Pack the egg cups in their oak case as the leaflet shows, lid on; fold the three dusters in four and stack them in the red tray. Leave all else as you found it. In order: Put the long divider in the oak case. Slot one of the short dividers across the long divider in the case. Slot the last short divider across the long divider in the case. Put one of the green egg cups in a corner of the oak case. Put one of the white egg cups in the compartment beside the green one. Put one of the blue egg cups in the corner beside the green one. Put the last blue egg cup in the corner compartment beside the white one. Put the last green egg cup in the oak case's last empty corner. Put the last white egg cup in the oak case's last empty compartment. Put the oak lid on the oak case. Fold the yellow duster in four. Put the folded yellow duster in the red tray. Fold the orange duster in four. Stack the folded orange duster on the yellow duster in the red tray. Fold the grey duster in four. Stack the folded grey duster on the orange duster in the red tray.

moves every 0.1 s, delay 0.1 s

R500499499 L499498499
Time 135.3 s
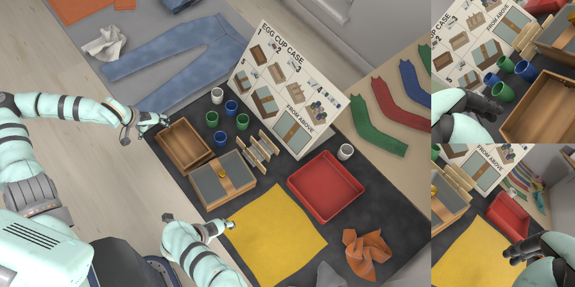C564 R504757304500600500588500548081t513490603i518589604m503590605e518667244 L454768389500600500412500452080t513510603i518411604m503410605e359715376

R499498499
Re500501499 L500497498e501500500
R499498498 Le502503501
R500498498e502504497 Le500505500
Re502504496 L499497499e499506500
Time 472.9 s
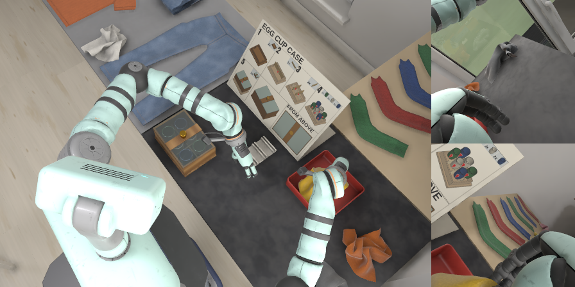C564 R596765353510599511567485573000t511534604i518546605m504547605e553742263 L526770358502600497437504577050t513492605i518429605m503429605e445717405

R509510506501502498500
R509510506502502498500
R509510506502503499500
R509511506501503499500
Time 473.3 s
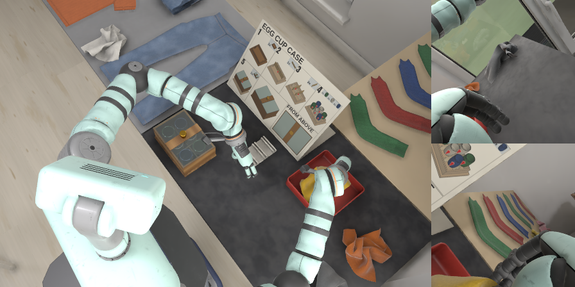C564 R601770357513598512569482570000t511534604i518546605m504547605e552742266 L526770358502600497437504577050t513492605i518429605m503429605e445717405

R508511506501503499500
R508510506501503499500
R509509505501502498500
R506507504501502499500
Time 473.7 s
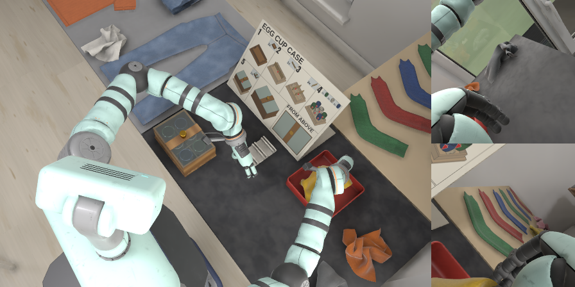C564 R605776360514598513572481566000t511534604i518546605m504547605e551740271 L526770358502600497437504577050t513492605i518429605m503429605e445717405

R504505502501502499500
hold
hold
hold
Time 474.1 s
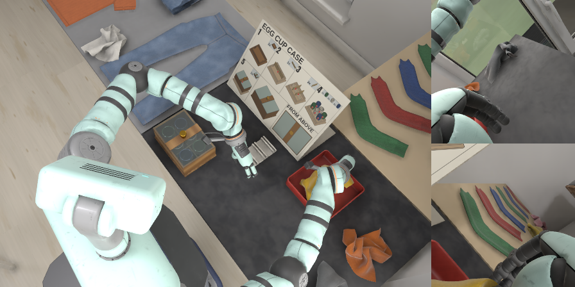C564 R607778362516598514573479565000t511534604i518546605m504547605e550738274 L526770358502600497437504577050t513492605i518429605m503429605e445717405

hold
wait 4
R496499497500500501500
R493500495499501502500
R491501493498501503500
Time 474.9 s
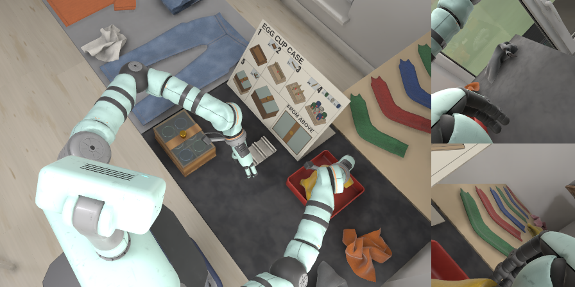C564 R607779361515598514574480565000t511534604i518546605m504547605e550739273 L526770358502600497437504577050t513492605i518429605m503429605e445717405

R488503491497501503500
R488503491497502503500
R488503492497502504500
R488504492497502504500
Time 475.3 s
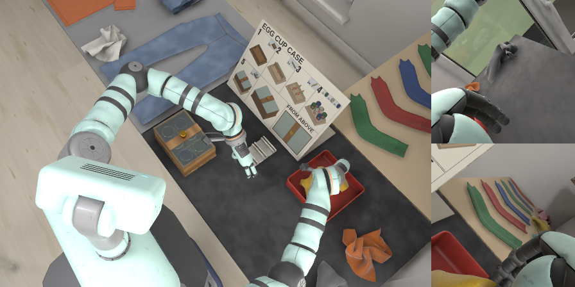C564 R602781358511599509576486563000t511534604i518546605m504547605e549743271 L526770358502600497437504577050t513492605i518429605m503429605e445717405

R488506492497501504500
R489507492497501504500
R489507492497501503500
R489508492497501503500
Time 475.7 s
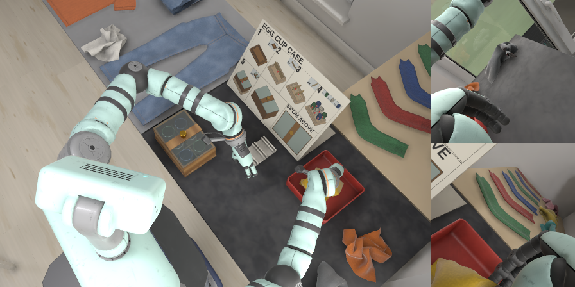C564 R597783355506600505578493562000t511534604i518546605m504547605e547745269 L526770358502600497437504577050t513492605i518429605m503429605e445717405

R490508493498502504500
R492505494498501503500
R494503495498500502500
hold
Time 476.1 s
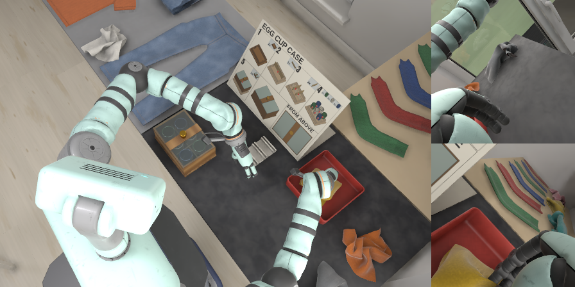C564 R593787352501600501579499561000t511534604i518546605m504547605e546748268 L526770358502600497437504577050t513492605i518429605m503429605e445717405

hold
hold
R499500499
R498503498
R498505498500498500500
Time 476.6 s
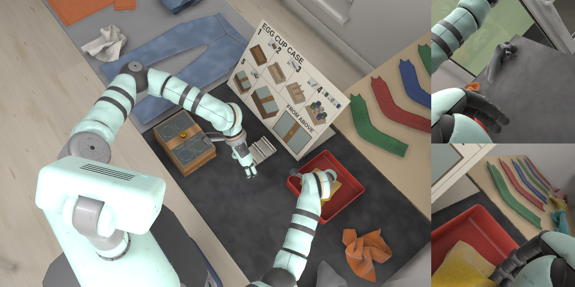C564 R592788352500600500579500561000t511534604i518546605m504547605e545748268 L526770358502600497437504577050t513492605i518429605m503429605e445717405

R498506498
R499507498500498500500
R498507498500498500500
R498506498501498500500
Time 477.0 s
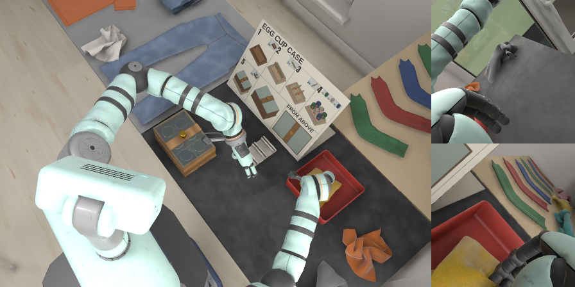C564 R592792351500600500578500563000t511534604i518546605m504547605e545749267 L526770358502600497437504577050t513492605i518429605m503429605e445717405

R499507498501499499500
R499508498501500499500
R499507498501500499500
R499507499501500499500
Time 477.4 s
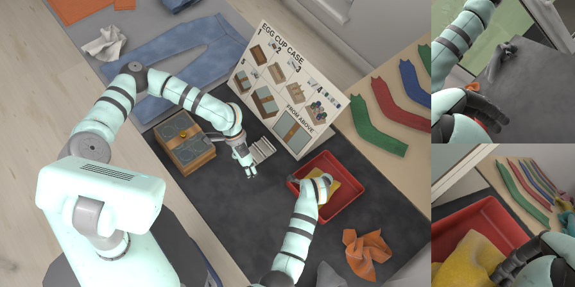C564 R591796351501600501576499564000t511534604i518546605m504547605e544750266 L526770358502600497437504577050t513492605i518429605m503429605e445717405

R499507499501500499500
R499505499
R499503499
hold
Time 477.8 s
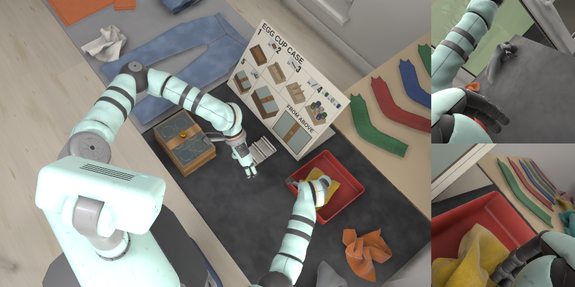C564 R591799351502600502576497564000t511534604i518546605m504547605e544751266 L526770358502600497437504577050t513492605i518429605m503429605e445717405

hold
hold
R500491499501501499500 L497497501
R501483499 L494495503
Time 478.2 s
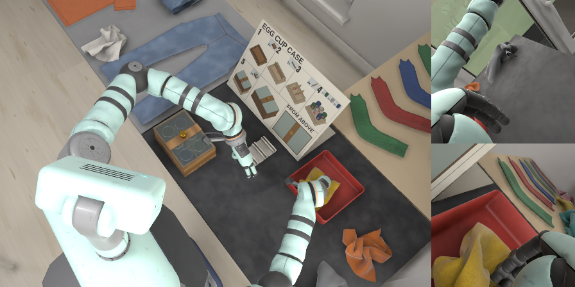C564 R591799351502600502577497564000t511534604i518546605m504547605e543751266 L526770358502600497437504577050t513492605i518429605m503429605e445717405

R502475500501502499500 L492493506i500501500m500501500
R502470500501502498500e507494500 L491492508i500500499m501500500
R502469500501502498500 L490492508t500496500i500503500m500502500
R501469500501502498500 L490492508t500499500i500501500m500501500
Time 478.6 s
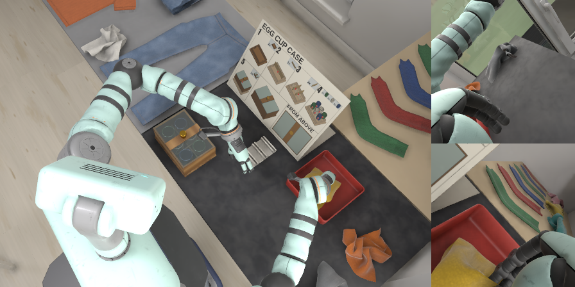C564 R593788351505600504578494562000t511534604i518546605m504547605e545750265 L522768361502600497437504577049t513491605i518430605m504429605e442716407

R501468500 L490491508t500497500i500503501m500502500
R501467499501499499500 L490492508t500500499i500501500m500501500
R500467499501497500500 L490492508t500501500i500499500
R500467499500497500500 L490492508t500501500i500499500
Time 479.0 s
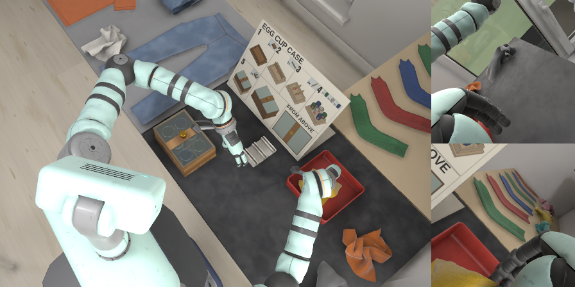C564 R593773352506600506577492563000t511534604i518546605m504547605e548747266 L518764365502600497437504577045t513489604i518432605m504431605e435712408

R500467499500497499500 L490492508
R499467499500497499500 L490492508m500501500
R498467499500497500500 L490492508
R496468498501497500500 L490491508t500499500
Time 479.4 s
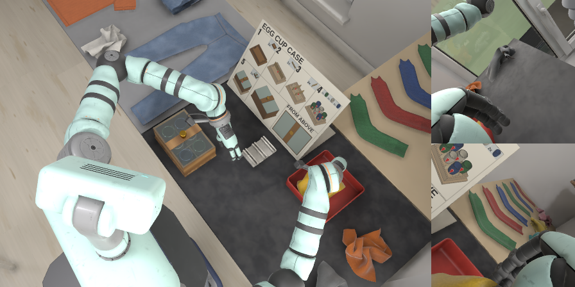C564 R593761352507600506575491566000t511534604i518546605m504547605e549744267 L514762369502600497437504577046t513490605i518431606m504431605e431710409

R494469498501495500500e507489502 L491491508i500501500
R492469498500493500500e508488501 L491492508i500500499
R490470497499491500500 L490492508t500495500i500503500m500502500
R489470497500491500500 L490492508t500499500i500501500m500501500
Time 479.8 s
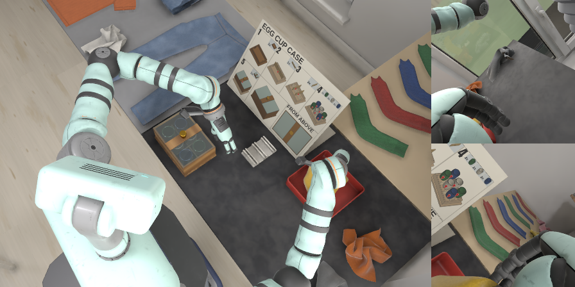C564 R590747351507600507569490572000t511534604i518546605m504547605e552740268 L510759373502600497437504577045t513489605i518432605m504432605e426707409

R488472497500491500500 L490492508
R487475498500490500500 L490492508t500501500
R486480498500490500500 L490492508
R485483498500489501500 L491492507
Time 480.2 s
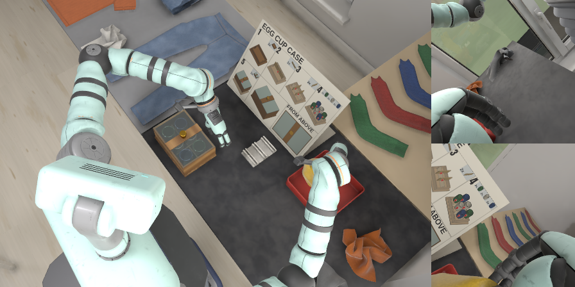C564 R584736351506600508556490582000t511534604i518546605m504547605e554736269 L505755378502600497437504577042t513488605i518433605m504433605e420703409

R483487498499488501500 L493493506
R481490499499487500500 L495495504
R480493499500487500500 L497497501
R478496499500487501500
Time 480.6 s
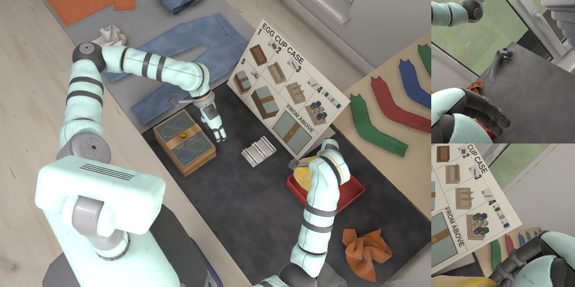C564 R577732351505600508541491591000t512534604i518546605m504547605e555735269 L502754380502600497437504577042t513488605i518433605m504433605e417702409

R478498499499487501500
R479498500499486500500
R479499500499486500500
R479499500499487501500
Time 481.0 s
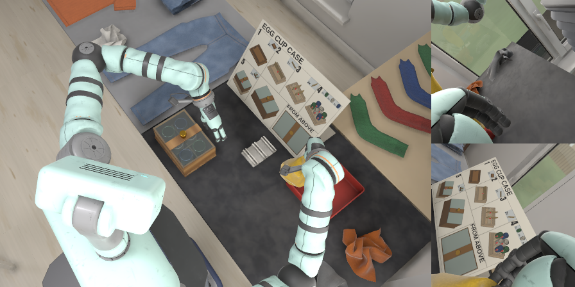C564 R568731351503600507521492597000t512534604i518546605m504547605e554736269 L502754380502600497437504577042t513488605i518433605m504433605e417702409

R479499500500487501500
R479499499500487501500
R479499499499487500500
R479499500499486500500e496501506
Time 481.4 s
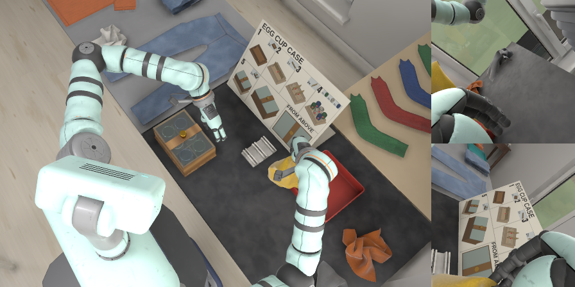C564 R557732351501600507499493600000t512534604i518546605m504547605e554736270 L502754380502600497437504577042t513488605i518433605m504433605e417702409

R480499500499486501500e495501507
R480499500499487501500
R478499500500487500500
R477499499500487500500
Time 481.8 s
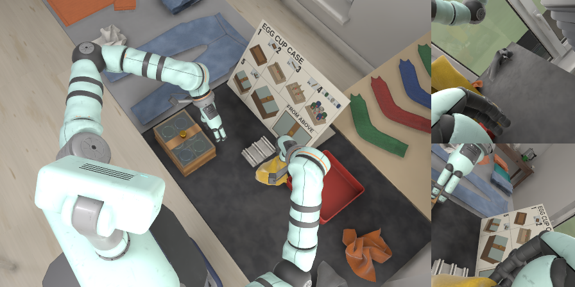C564 R549732352500600505481495598000t512534604i518546605m504547605e552737272 L502754380502600497437504577042t513488605i518433605m504433605e417702409

R477500500499487501500
R477502501499486501500
R478505502499487500500
R479507503500488500500
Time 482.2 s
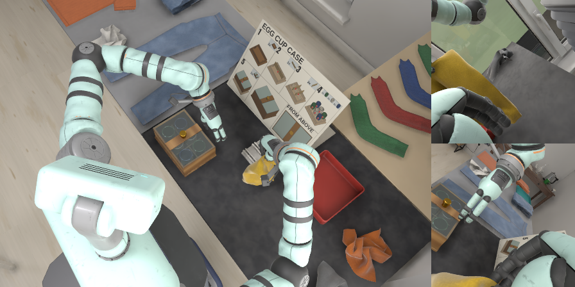C564 R539733353498600504461496592000t512534604i518546605m504547605e551737274 L502754380502600497437504577042t513488605i518433605m504433605e417702409

R481509503500489501500e497501503
R483511504500490500500e498501502
R482514505500491500500e498501502
R481517506500492501500e500500501
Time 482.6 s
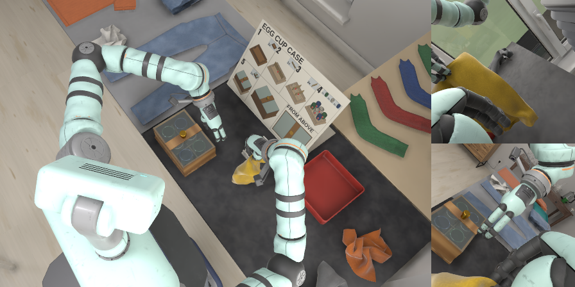C564 R530738355498600504447496584000t512534604i518546605m504547605e549738276 L502754380502600497437504577042t513488605i518433605m504433605e417702409

R485515505500494500500e500499500
R490510503501496500500e499500501
R494504501
R498500499500499500500
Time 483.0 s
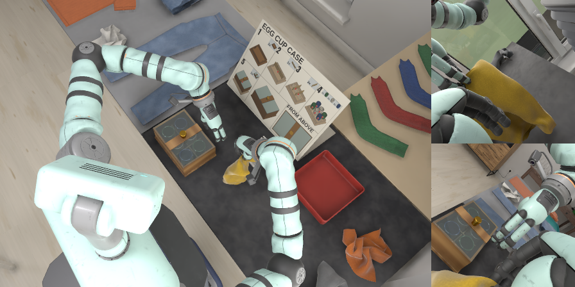C564 R525745357498600503440496580000t512534604i518546605m504547605e549737276 L502754380502600497437504577042t513488605i518433605m504433605e417702409

hold
hold
hold
hold
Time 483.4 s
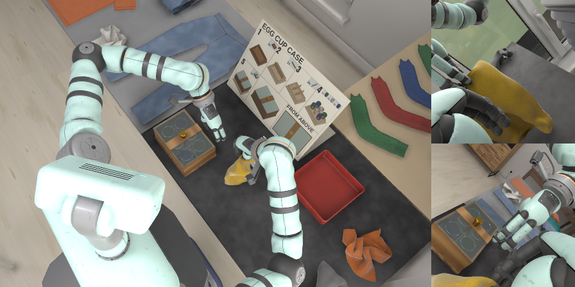C564 R524745357498600503439496579000t512534604i518546605m504547605e549737276 L502754380502600497437504577042t513488605i518433605m504433605e417702409

L500498498
hold
hold
hold
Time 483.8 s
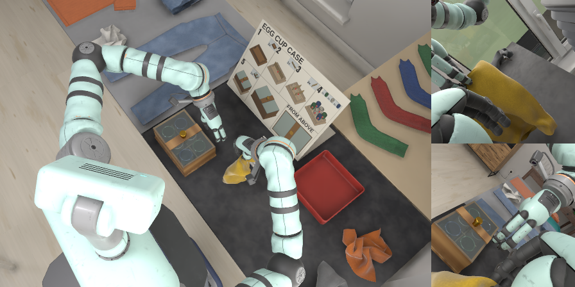C564 R524745357498600503439496579000t512534604i518546605m504547605e549737276 L502753380502600497437504577042t513488605i518433605m504433605e417702409

hold
hold
hold
hold
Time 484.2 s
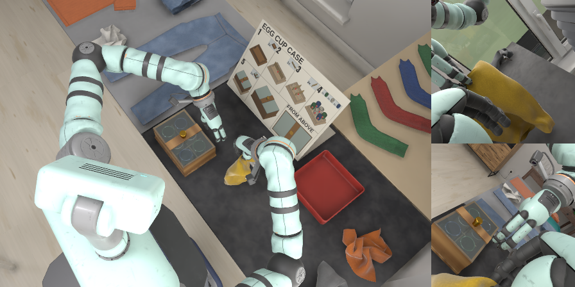C564 R524745357498600503439496579000t512534604i518546605m504547605e549737276 L502753380502600497437504577042t513488605i518433605m504433605e417702409

hold
hold
hold
hold
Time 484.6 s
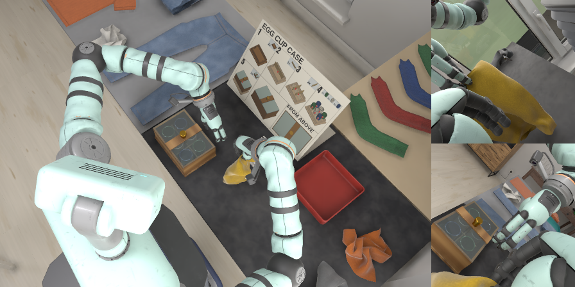C564 R524745357498600503439496580000t512534604i518546605m504547605e549737276 L502753380502600497437504577042t513488605i518433605m504433605e417702409

hold
hold
hold
hold
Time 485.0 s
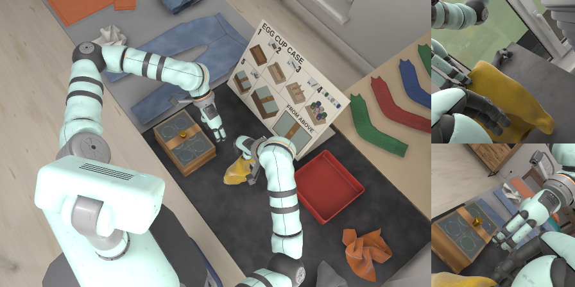C564 R524745357498600503439496579000t512534604i518546605m504547605e549737276 L502753380502600497437504577042t513488605i518433605m504433605e417702409

R502503496
R505508492
R508512489
R509514487
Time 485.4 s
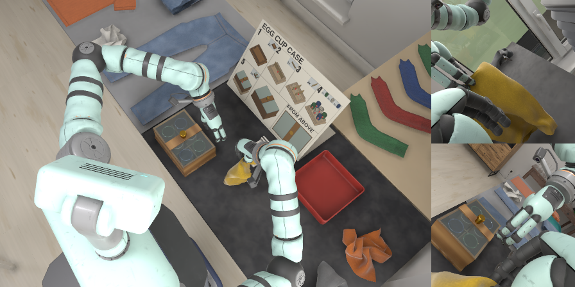C564 R527748355498600503439496580000t512534604i518546605m504547605e549740273 L502753380502600497437504577042t513488605i518433605m504433605e417702409

R509515486
R510515486
R510515486
R510515485
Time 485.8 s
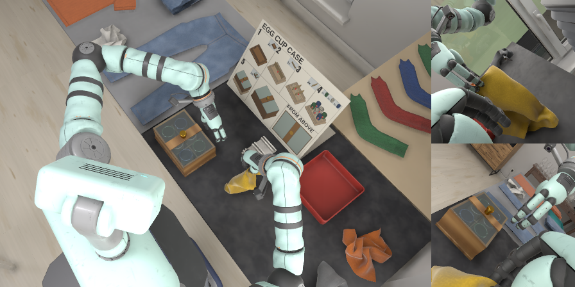C564 R531756349498600503439496580000t512534604i518546605m504547605e549745266 L502753380502600497437504577042t513488605i518433605m504433605e417702409

R511515484
R512514483e497511485
R513514483
R512514483
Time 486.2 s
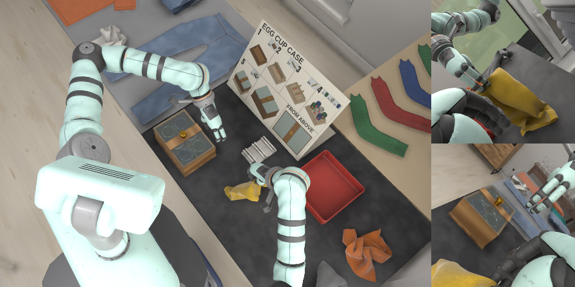C564 R536762344498600503439496579000t512534604i518546605m504547605e549749260 L502753380502600497437504577042t513488605i518433605m504433605e417702409

R512513483
R512513483
R512513483
R512513483
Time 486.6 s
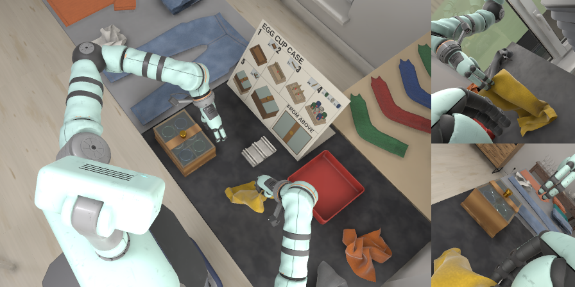C564 R541769337498600503439496579000t512534604i518546605m504547605e548752253 L502753380502600497437504577042t513488605i518433605m504433605e417702409

R512512483
R512512483e496506488
R512511483e496506488
R512510482e498504487
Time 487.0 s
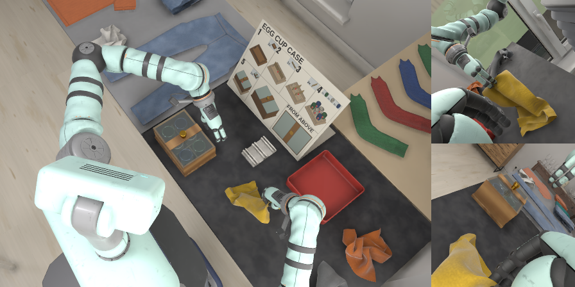C564 R547775330497600503439496579000t512534604i518546605m504547605e547755246 L503753380502600497437504577042t513488605i518433605m504433605e417702409

R512510482e499503487
R513509482e499502487
R513508481e499501487
R513507480e499500487
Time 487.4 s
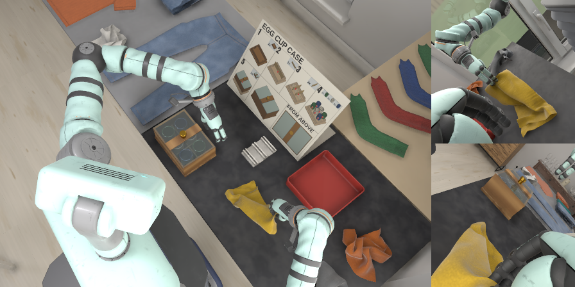C564 R553779322498600503439496579000t512534604i518546605m504547605e546757240 L503753380502600497437504577042t513488605i518433605m504433605e417702409

R513507481
R513507481
R514507480
R513506481
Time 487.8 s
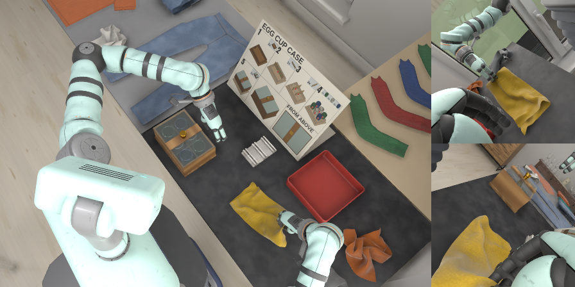C564 R560784313498600503439496579000t512534604i518546605m504547605e546757231 L503753380502600497437504577042t513488605i518433605m504433605e417702409

R513506481
R513507481
R510505485
R506502490
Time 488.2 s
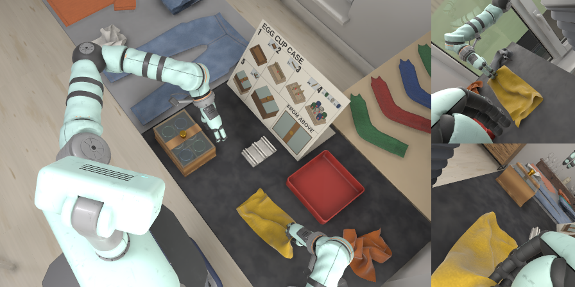C564 R565787306498600503439496579000t512534604i518546605m504547605e546756227 L503753380502600497437504577042t513488605i518433605m504433605e417702409

R503500495
hold
R499499499
R499499499e498502503
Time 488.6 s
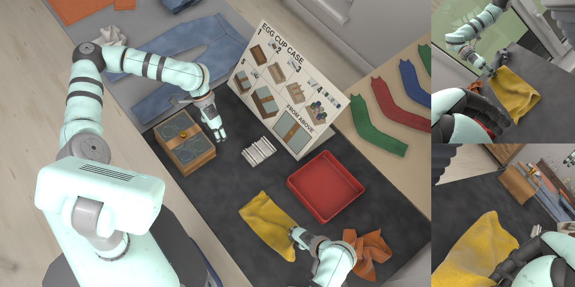C564 R567787304498600503439496580000t512534604i518546605m504547605e546756226 L503753380502600497437504577042t513488605i518433605m504433605e417702409

Re499502504
hold
L500499498m500501500
R500501499 L504502494
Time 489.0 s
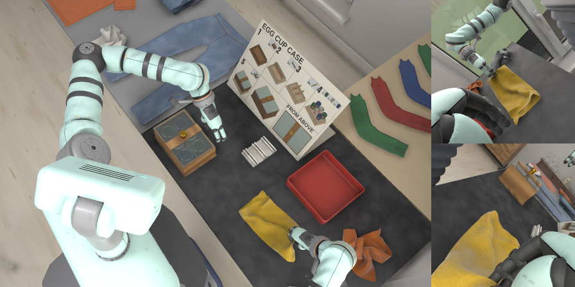C564 R567787304498600503439496579000t512534604i518546605m504547605e545756226 L503753380502600497437504577042t513488605i518433605m504433605e417702409

R500504498 L508506490
R500507497 L512510487
R500509497 L515512484t500499500i500501500
R500510497 L517513482
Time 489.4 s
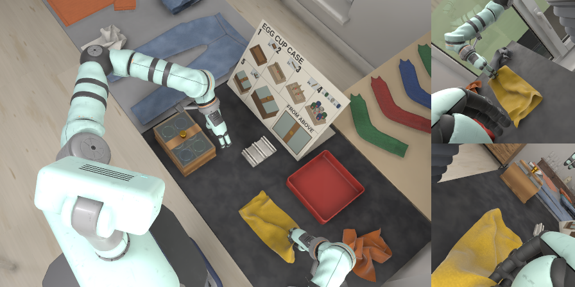C564 R567790304498600503439496579000t512534604i518546605m504547605e544757226 L507757375502600497437504577042t513488605i518433605m504434605e422705409

R500510497 L517514481
R500510497 L517513482
R499510497 L516513482
R499509498 L516513482
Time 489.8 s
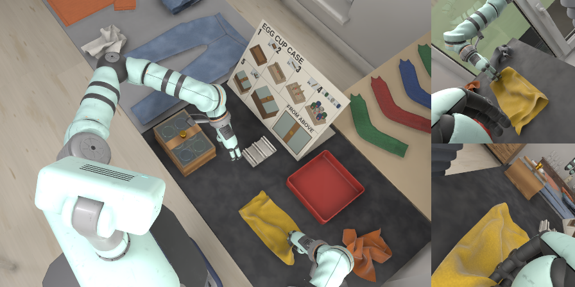C564 R567795303498600503440496580000t512534604i518546605m504547605e542759226 L515764368502600497437503577041t513487605i518434605m504434605e431711409

R500508499 L516513482
R500509499 L517513482
R500509498 L516513483t500499500i500501500
R500507498 L512510486
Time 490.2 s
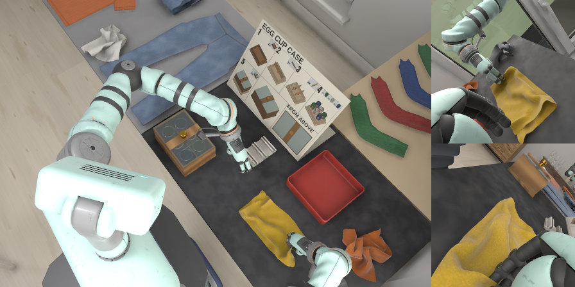C564 R567800302498600503439496579000t512534604i518546605m504547605e541760227 L523771360502600497437503577041t513487605i518434605m504434605e441717406

R499504499 L508506490
R499501500 L503502495
hold
hold
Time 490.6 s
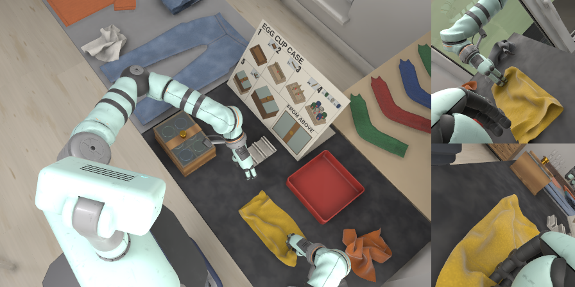C564 R567802302498600503439496579000t512534604i518546605m504547605e540761227 L526773357502600497437503577040t513487605i518435605m504434605e446720404

hold
R499499499
hold
L499499500
L499499501
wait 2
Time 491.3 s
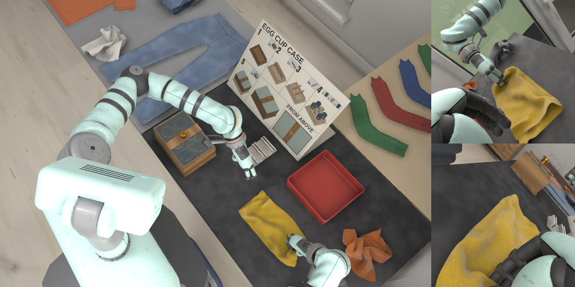C564 R567802302498600503439496579000t512534604i518546605m504547605e540761227 L526774357502600497437504577040t513487605i518435605m504434605e445720404

hold
L504502494
L508506489
L512509485
L516511481
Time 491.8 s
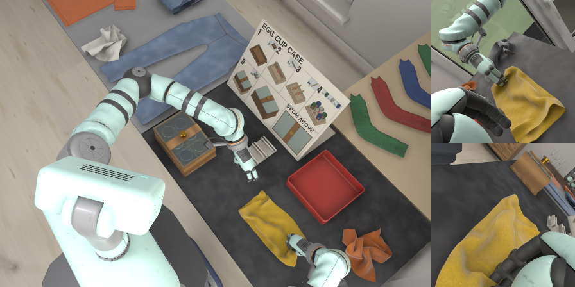C564 R567802302498600503439496579000t512534604i518546605m504547605e540761227 L528775355502600497437504577040t513487605i518435605m504434605e448722403

L517513480
L516513480
L516512480
L517512480
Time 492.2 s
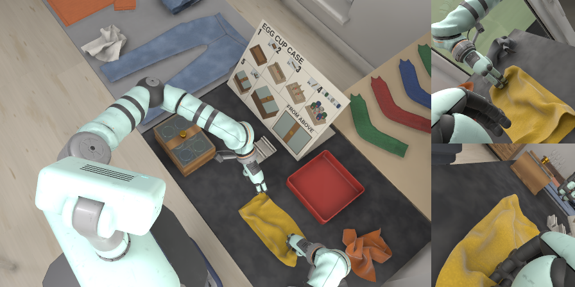C564 R567802302498600503439496579000t512534604i518546605m504547605e540761227 L537782346502600497437503577040t513487605i518435605m504434605e459728396

L517513480501499499500
L516513480
L514514482
L512516485500500499500
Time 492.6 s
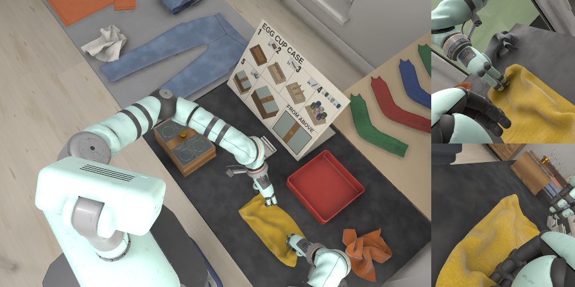C564 R567802302498600503439496579000t512534604i518546605m504547605e540761227 L545789337502600498436503577040t513487605i518435605m504434605e467733389

L507521490
L503524495
L500520499
L499513500
